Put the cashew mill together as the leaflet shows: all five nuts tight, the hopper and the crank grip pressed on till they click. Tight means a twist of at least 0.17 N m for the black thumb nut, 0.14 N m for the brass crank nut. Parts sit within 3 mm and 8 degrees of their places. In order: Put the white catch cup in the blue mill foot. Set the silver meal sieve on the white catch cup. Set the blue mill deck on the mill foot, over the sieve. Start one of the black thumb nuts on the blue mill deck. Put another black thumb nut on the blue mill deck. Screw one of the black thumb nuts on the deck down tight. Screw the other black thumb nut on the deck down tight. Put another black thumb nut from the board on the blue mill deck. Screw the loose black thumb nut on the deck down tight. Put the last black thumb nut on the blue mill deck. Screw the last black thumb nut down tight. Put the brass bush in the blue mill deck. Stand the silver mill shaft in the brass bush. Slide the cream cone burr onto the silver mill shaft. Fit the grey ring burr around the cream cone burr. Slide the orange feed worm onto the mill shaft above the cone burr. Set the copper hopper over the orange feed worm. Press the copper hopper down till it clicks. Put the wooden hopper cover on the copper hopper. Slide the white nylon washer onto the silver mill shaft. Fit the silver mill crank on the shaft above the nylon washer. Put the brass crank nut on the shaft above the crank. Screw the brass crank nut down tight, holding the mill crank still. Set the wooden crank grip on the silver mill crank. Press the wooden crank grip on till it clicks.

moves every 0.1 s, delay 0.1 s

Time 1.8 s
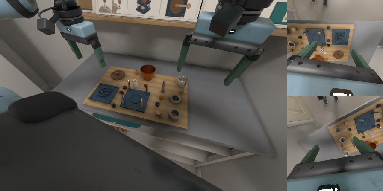C551 R540544302500600501411500546110e595503250 L449556334500600500411500545110e381511298 E528551

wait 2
L501500499499500499500
L503501497498499497500
L505501495497498495500
L507501493496497494500e496500496
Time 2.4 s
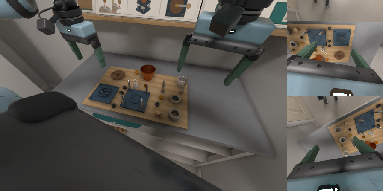C551 R540544302500600501411500546110e595503250 L450556333503600498410504544110e381511298 E528551

L510501491495495492500e497498495
L513500489494494490500e495501495
L515499488492494488500e494504495
L517497487491493487500e494504495
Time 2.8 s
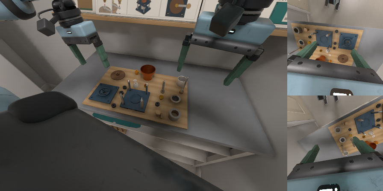C551 R540544302500600501411500546110e595503250 L455556329517598490409519536110e380512296 E528551

L519495486490491485500e493505494
L521492485488490483500e492506493
L523489485486489482500e492506493
L524484486484487481500e492509494
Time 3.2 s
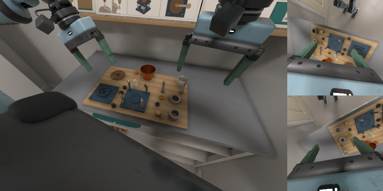C551 R540544302500600501411500546110e595503250 L464553322541589479413545519110e377513293 E528551

L525479488483486480500e491510493
L525476491481485479500e492511494
L525471495478483478500e491513494
L523466500476482477500e491514494
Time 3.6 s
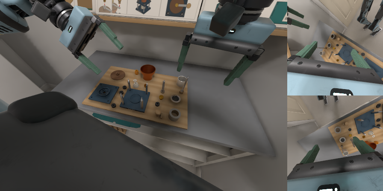C551 R540544302500600501411500546110e595503250 L476542318575560471434572479110e372519290 E528551

L520463506474481476500e492517495
L517461514472480475500e492518495
L513461522471479475500e494520497
L508463530470479476500e495522499
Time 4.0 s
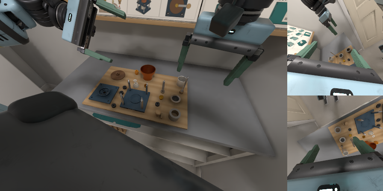C551 R540544302500600501411500546110e595503250 L483527322595523479469573439110e370524288 E528551

L504469536470480477500e497525502
L501476540471481479500e498527504
L499485543472481482500e502526508
L500493543474482484500
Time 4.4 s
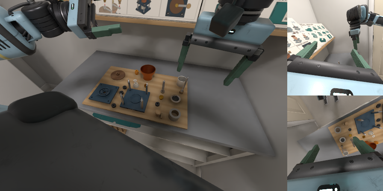C551 R540544302500600501411500546110e595503250 L484515341598484511516537408110e369536289 E528551

L503503541474484487500
L506509537474486490500e509522514
L510516533474487493500
L515522527474489497500
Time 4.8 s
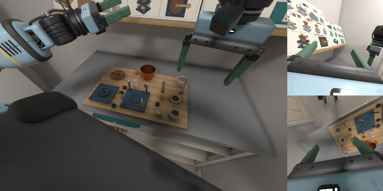C551 R540544302500600501411500546110e595503250 L485517355590478537538500407110e371544293 E528551

L519528521474490499500e517515519
L522532515475492502500e519514520
L525538508476494506500e519508520
L526537501478495508500e520502520
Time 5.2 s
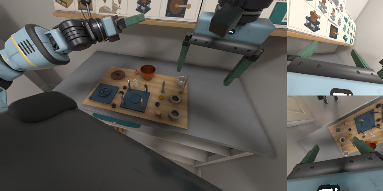C551 R540544302500600501411500546110e595503250 L494530364584496554550466420110e378550302 E528551

L526538494479497510500e520499519
L524538488480498513500e522496519
L521538484482498515500e522493518
L517537481484498517500e521490517
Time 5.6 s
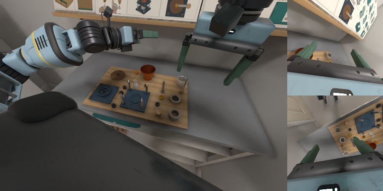C551 R540544302500600501411500546110e595503250 L505547360580527554560452436110e387550310 E528551

L512535480486499518500e520488515
L507533479488499519500e520487514
L503529479490499519500e518486512
L499527479491499519500e518485511
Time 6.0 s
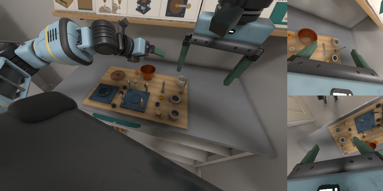C551 R540544302500600500411500546110e595503250 L510564350565560547575460447110e398544319 E528551

L495522481493499518500e516484509
L491520483494499518500e514484507
L489516485495499517500e515485506
L488513488497499516500e513486505
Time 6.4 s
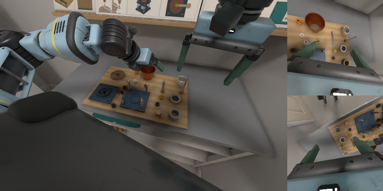C551 R540544302500600501411500546110e595503250 L506572343545579541584477452110e404537322 E528551

L488512489497499515500e511486504
L488507491498498513500e510487503
L488506493499498511500e508489502
L490505495499499509500e506491501
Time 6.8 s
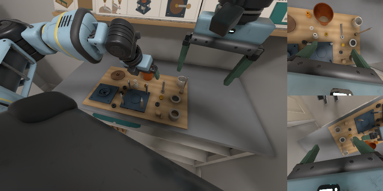C551 R540544302500600501411500546110e595503250 L501576339530587540588491454110e408532323 E528551

L492503496499500508500
L494502497500500506500
L496502499500499503500
hold
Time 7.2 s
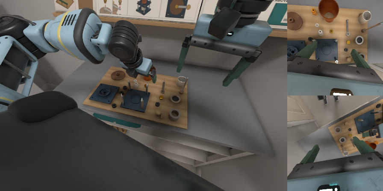C551 R540545302500600500411500546110e596503251 L498578338520590539589500454110e410530324 E528551

hold
hold
B500501501
B502505504
B505511508
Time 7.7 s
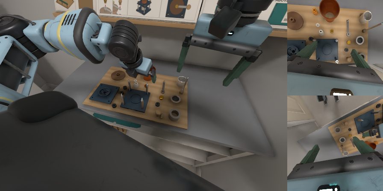C551 R540545302500600501411500546110e596503250 L498578338520590539589500455110e410530324 E528551

B508517513
L498501502 B510523517
B512528521
B513531524
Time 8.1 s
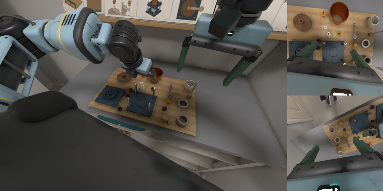C551 R540545302500600501411500546110e597503249 L498578338520590539589500455110e412530323 E528551

B514533526
B515535527
B515535527
B514534526
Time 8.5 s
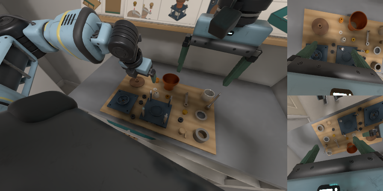C551 R540545302500600501411500546110e597503248 L498578338520590539589500455110e413530323 E528551

B513531524
B512528521
B510523518
B508518514
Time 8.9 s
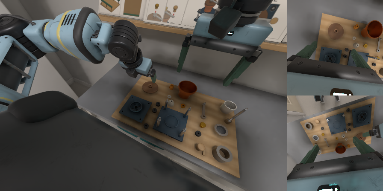C551 R540545302500600500411500546110e596503250 L498578338520590539589500455110e411530324 E528551

B506512510
B503506504
hold
hold
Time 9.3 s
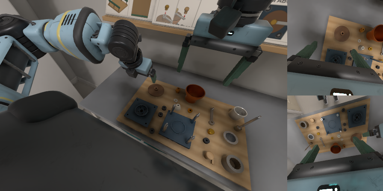C551 R540545302500600500411500546110e596503250 L498578338520590539589500455110e410530324 E528551

hold
hold
hold
hold
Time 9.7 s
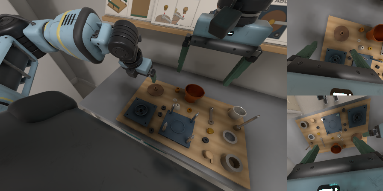C551 R540545302500600501411500546110e596503251 L498578338520590539589500455110e410530324 E528551

hold
R505503498499492501500
R511506496498483501500
R517510493497475501500
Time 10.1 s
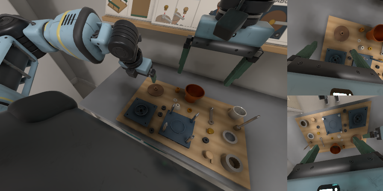C551 R542546301500600499406500535110e598505250 L498578338520590539589500455110e410530324 E528551

R521512491495468501500
R524513490494464501500e516516495
R526514490495462500500e513506492
R527514490495461499500e512502490
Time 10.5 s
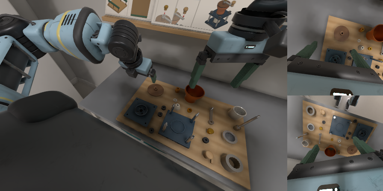C551 R551551298500600492400500490110e603511249 L498578338520590539589500455110e410530324 E528551

R527514490495461498500e509497490
R527514490495461497500e509498490
R527514491495461496500e508494488
R527515491495461496500e509498489
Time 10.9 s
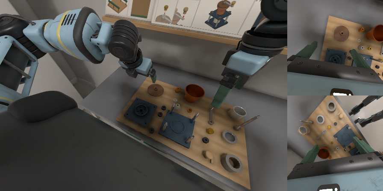C551 R563558294510599488423500436110e608511244 L498578338520590539589500455110e410530324 E528551

R528513492497461495500e513503487
R528514492498461495500e515507486
R528514493498461495500
R527513494499461494500
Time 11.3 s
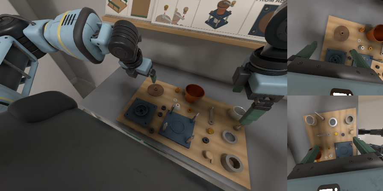C551 R577564290525597495478500402110e615512237 L498578338520590539589500455110e410530324 E528551

R527513494500461494500
R526514494500461494500e520509473
R526514494501461494500
R525514495502461495500
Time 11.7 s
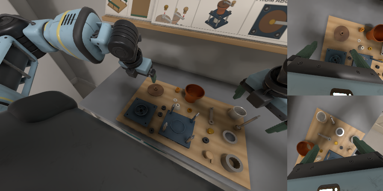C551 R588571288532594513537500407110e624518226 L498578338520590539589500455110e410530324 E528551

R524515495503462496500
R523513495504464496500
R520511495504466496500
R515509496503473497500
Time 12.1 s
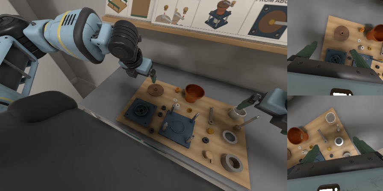C551 R597576286526591531576501435110e631524212 L498578338520590539589500455110e410530324 E528551

R510506498502482498500
R506503499501491499500
R502501500500497500500
hold
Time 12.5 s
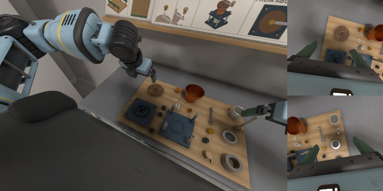C551 R601578285520590539589500455110e634529201 L498578338520590539589500455110e410530324 E528551

hold
E498498
E481481
E453453
E424423
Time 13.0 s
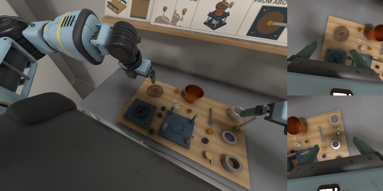C549 R599579289518590540591500458110e635530206 L494579337518590540591500459110e407531320 E525549

E408406
E412411
E437436
hold
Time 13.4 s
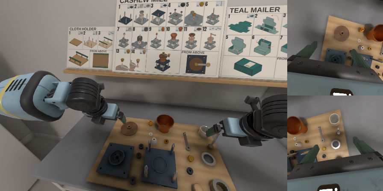C528 R570588316503590544600500493110e634539251 L455588323503590544600500494110e380541276 E505527

hold
hold
hold
hold
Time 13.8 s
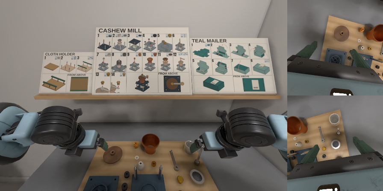C523 R563590320500590544600500501110e632541261 L448590319500590544600500502110e376543266 E500523

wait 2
E500512
E500537
E500566
E500582
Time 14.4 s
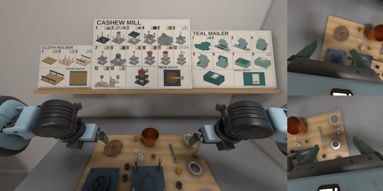C528 R563588321500590544600500501110e632539262 L447588319500590544600500502110e376541267 E500528

E500577
E500551
hold
hold
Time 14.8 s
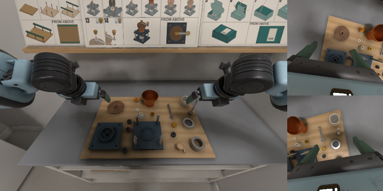C545 R563580324500590544600500501110e632531265 L447580322499590544600500502110e376533269 E500545

hold
hold
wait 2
R501506509499503500462 L502508495498500500474
R502513519497506500500 L505517489495500500500
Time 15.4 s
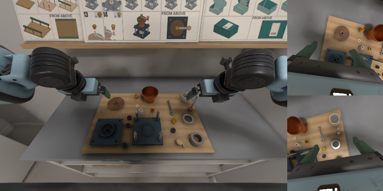C546 R563580324500590544600500501110e632531265 L447580322499590544600500502110e376533269 E500546

R503519531495511501500 L508527482490500500500
R504522540494515501500 L511532476486500500500
R504523543492519501500 L513535471482500500500
R503522543492521502500 L513535469480500500500
